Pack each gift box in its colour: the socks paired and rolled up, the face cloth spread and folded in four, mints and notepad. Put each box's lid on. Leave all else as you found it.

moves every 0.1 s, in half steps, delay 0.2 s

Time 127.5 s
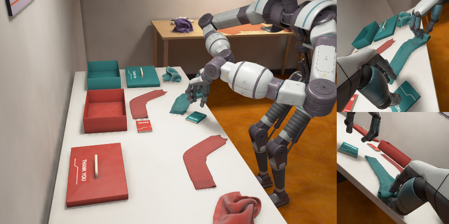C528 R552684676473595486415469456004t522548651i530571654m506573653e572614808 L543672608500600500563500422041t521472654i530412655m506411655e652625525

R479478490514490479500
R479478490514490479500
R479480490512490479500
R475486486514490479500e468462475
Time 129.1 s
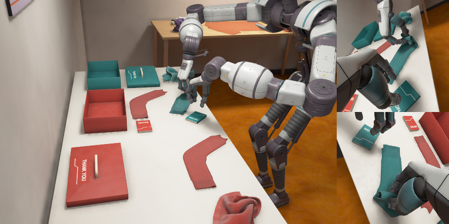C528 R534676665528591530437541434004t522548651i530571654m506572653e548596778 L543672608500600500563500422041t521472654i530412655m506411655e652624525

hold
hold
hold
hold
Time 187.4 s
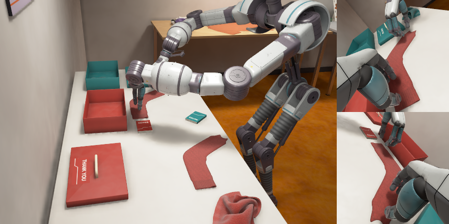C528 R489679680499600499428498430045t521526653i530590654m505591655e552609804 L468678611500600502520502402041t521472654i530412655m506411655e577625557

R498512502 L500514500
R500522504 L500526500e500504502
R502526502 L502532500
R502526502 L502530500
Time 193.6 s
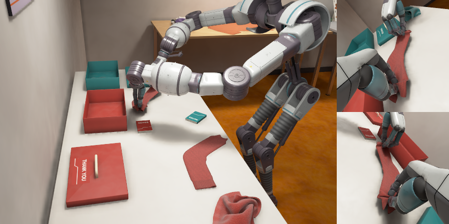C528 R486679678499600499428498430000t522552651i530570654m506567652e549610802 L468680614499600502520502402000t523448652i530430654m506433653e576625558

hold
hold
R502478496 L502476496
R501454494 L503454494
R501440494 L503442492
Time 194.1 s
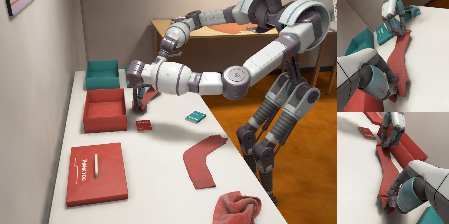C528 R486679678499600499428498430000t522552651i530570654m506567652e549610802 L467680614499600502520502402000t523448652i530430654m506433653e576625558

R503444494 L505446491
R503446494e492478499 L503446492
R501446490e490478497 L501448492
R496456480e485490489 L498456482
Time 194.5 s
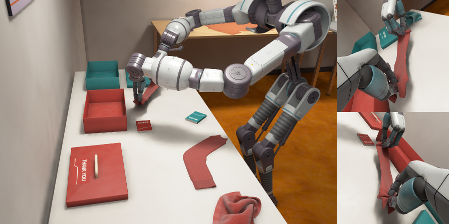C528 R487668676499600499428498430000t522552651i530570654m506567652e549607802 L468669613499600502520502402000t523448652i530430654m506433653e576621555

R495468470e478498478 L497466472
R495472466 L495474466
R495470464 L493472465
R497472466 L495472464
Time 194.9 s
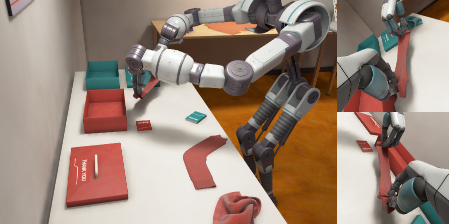C528 R487658672499600499428498430000t522552651i530570654m506567652e545604799 L468660609499600502520502402000t523448652i530430654m506433653e576617553

R497474468 L497474468e499476490
R496484480 L498482482
L499492494
hold
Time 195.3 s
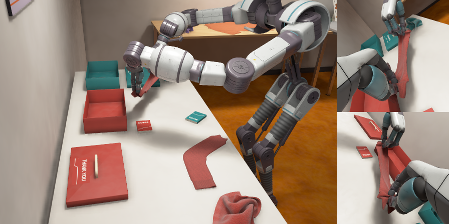C528 R486652665499600499428498430000t522552651i530570654m506567652e540604793 L467654602499600502520502402000t523448652i530430654m506433653e576612551

R500500502
hold
hold
hold
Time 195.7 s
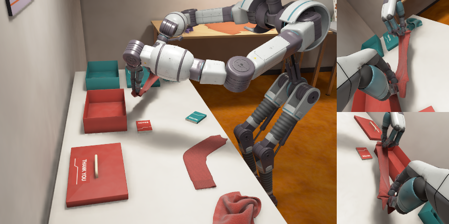C528 R486651664499600499428498430000t522552651i530570654m506567652e540604793 L467653601499600502520502402000t523448652i530430654m506433653e576612551

hold
B500502500
B499504500
B498508500
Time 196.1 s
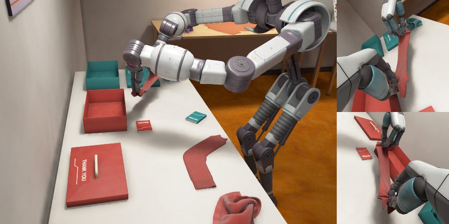C528 R486651664499600499428498430000t522552651i530570654m506567652e540604793 L467653601499600502520502402000t523448652i530430654m506433653e576612551

B498511500
B498514500
B497517500
B496520500
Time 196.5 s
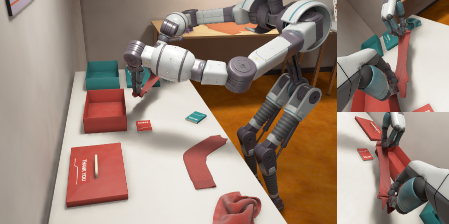C528 R487651662499600498428498430000t522552651i530570654m506567652e541604790 L468653599500600502520502402000t523448652i530430654m506433653e577612548

B496523500
B496525501
B495527501
B495530500
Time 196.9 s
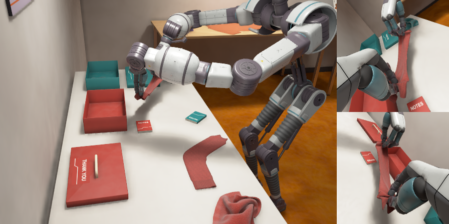C528 R491651654499600499428498430000t522552651i530570654m506567652e545604782 L472653591500600502520502402000t523448652i530430654m506433653e581612540

B495532500
B494533500
B494535501
B494537501
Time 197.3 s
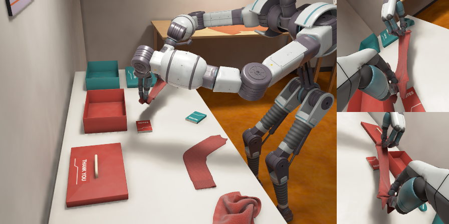C528 R498651641499600499428498430000t522552651i530570654m506567652e553604768 L480653578499600502520502402000t523448652i530430654m506433653e590612526

B493538500
B493538500
B493539500
B493539501
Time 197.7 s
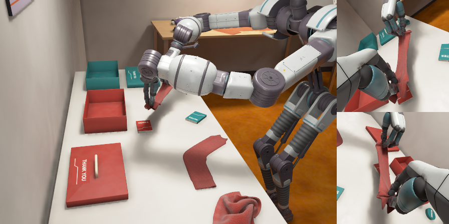C528 R505651628499600499428498430000t522552651i530570654m506567652e559604757 L487653565499600502521502402000t523448652i530430654m506433653e596612515

B493539501
B493539500
B493539500
B494538500
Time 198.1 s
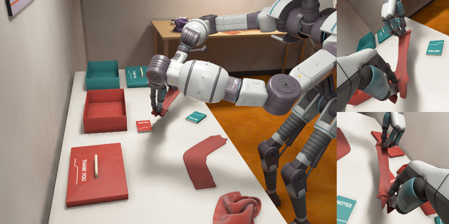C528 R514651612499600499429498430000t522552651i530570654m506567652e567604741 L495653549499600502521502402000t523448652i530430654m506433653e604612500

B494537501
B494536501
B494534500
B494532500
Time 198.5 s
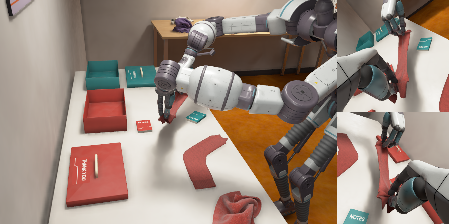C528 R522651597499600499429498430000t522552651i530570654m506567652e575604726 L503653534499600502521502402000t523448652i530430654m506433653e613612485

B494530500
B495528500
B496526500
B496524501
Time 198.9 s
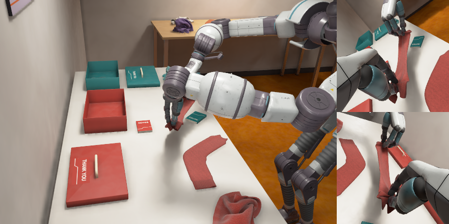C528 R530651583499600499429498430000t522552651i530570654m506567652e584604711 L511653520499600502521502402000t523448652i530430654m506433653e621612469

B496521501
B497518500
B498515500
B498512500
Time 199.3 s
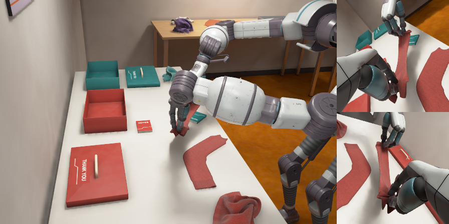C528 R534651575499600499429498430000t522552651i530570654m506567652e587604704 L516653512499600502521502402000t523448652i530430654m506433653e625612463

B498509500
B499506500
hold
hold
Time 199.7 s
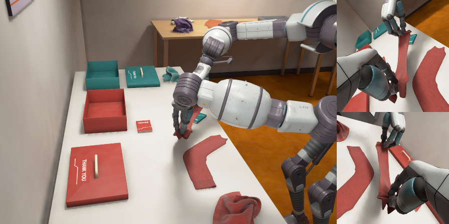C528 R537651570499600499429498430000t522552651i530570654m506567652e590604699 L519653507499600502521502402000t523448652i530430654m506433653e628612458

hold
hold
hold
hold
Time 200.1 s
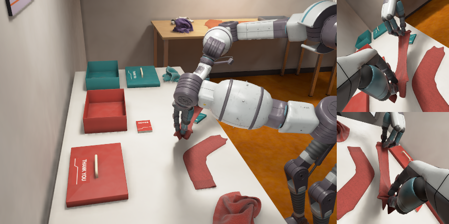C528 R537651570499600499429498430000t522552651i530570654m506567652e590604699 L519653507499600502521502402000t523448652i530430654m506433653e628612457

hold
hold
R493504489 L493504489
R488506475 L488506475
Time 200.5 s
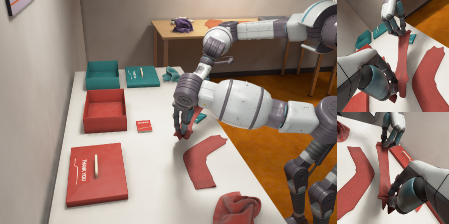C528 R537651570499600499429498430000t522552651i530570654m506567652e590604699 L519653506499600502521502402000t523448652i530430654m506433653e628612457

R485506469 L483506469
R485506467 L483508467
R485506469 L485508469
R487506471500502502500 L485506471
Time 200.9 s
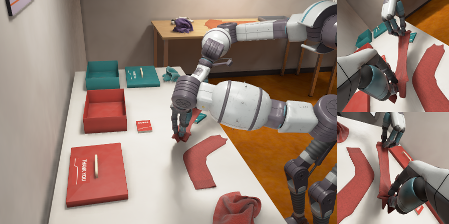C528 R535652566499600499429499430000t522552651i530570654m506567652e588605695 L517654502500600502521502402000t523448652i530430654m506433653e627611458

R485506473 L485506471498502500500
R487508473 L485508473
R490516483 L490516483
R497526494 L495524492
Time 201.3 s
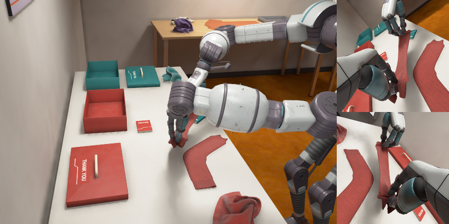C528 R532654559499600499428498430000t522552651i530570654m506567652e584607688 L513655496500600502520502402000t523448652i530430654m506433653e625609461

R500530500 L500530500
R502530502 L502528502
R512530497e504508502 L510530497
R520530494e504508502 L519532492
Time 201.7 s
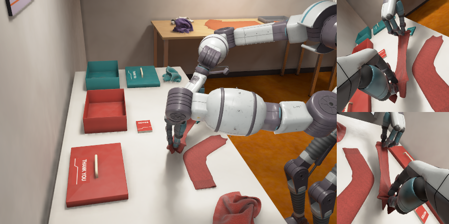C528 R531659557499600499428498430000t522552651i530570654m506567652e584610686 L512660493500600502520502402000t523448652i530430654m506433653e623610463

R525532492e504514500 L525534490
R527534489 L527532489
R525532490 L525532492e524518478
R523530492 L523530492
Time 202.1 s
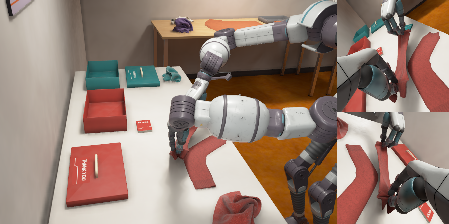C528 R535666556499600499428498430000t522552651i530570654m506567652e585614686 L516668492500600501520501402000t523448652i530430654m506433653e629616459

R529530491 L527530491
R533530489 L533532491
R533528489 L533528487
R533530489 L533528487
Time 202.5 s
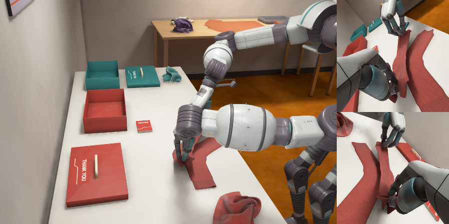C528 R540672554499600499428498431000t522552651i530570654m506567652e586617685 L521674491500600501520501402000t523448652i530430654m506433653e633619455

R533530489 L533530489
R531528489 L531528491
R529522491 L527524489
R525514492 L525516492
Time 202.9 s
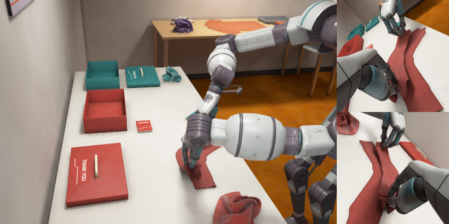C528 R548679551499600499428498430000t522552651i530570654m506567652e587622684 L530681488500600501520501402000t523448652i530430654m506433653e642625449

R523514492 L525514492
R523514492e500506496 L523514492
R525514492 L523514492
R521512492 L521514492e521502484
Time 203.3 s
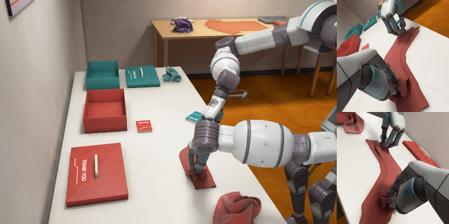C528 R553683550499600499428498430000t522552651i530570654m506567652e588625683 L534684486499600501520501402000t523448652i530430654m506433653e646627447

R514508495 L514508495
hold
hold
hold
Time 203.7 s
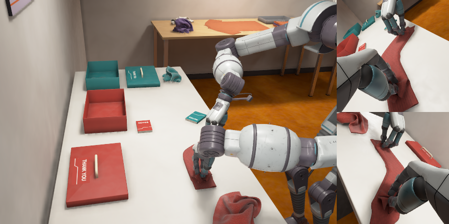C528 R558685548499600499428498431000t522552651i530570654m506567652e588626682 L539687484499600501520502402000t523448652i530430654m506433653e650628444

hold
R500502500 L500502500
R500506500 L500506500
R500508500 L500508500
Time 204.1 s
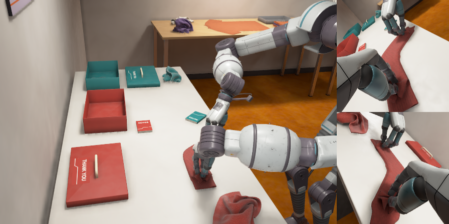C528 R557685548499600499428498430000t522552651i530570654m506567652e588626682 L539687485500600501520502402000t523448652i530430654m506433653e650628444

R500506500 L500506500
R500504500
hold
hold
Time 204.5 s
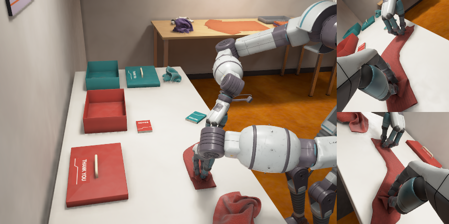C528 R557687548499600499428498430000t522552651i530570654m506567652e588627682 L539688485500600502520502402000t523448652i530430654m506433653e650628444

hold
hold
R500504500 L500504500
R500508500 L500508500
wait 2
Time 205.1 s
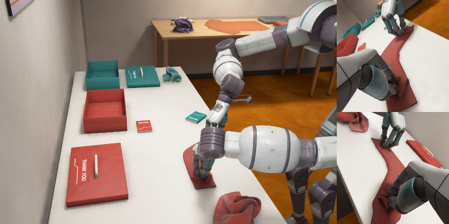C528 R558687548499600499428498430000t522552651i530570654m506567652e588627682 L539689485500600501520502402000t523448652i530430654m506433653e650628444

hold
hold
R500502500 L500504500
R500504500 L500506500
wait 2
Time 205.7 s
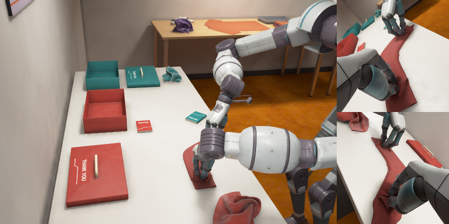C528 R558688548499600499428498430000t522552651i530570654m506567652e588627682 L539689485500600501520502402000t523448652i530430654m506433653e650629444

hold
hold
R500504500
R500506500
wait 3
